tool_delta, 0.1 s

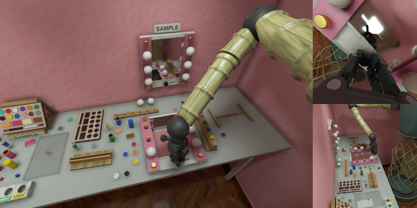R 102 689 297, 9 99 -9, 73 0 68, 26. Camera 1541, 0 72 70, 100 0 0

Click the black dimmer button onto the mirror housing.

R501500508497500474474
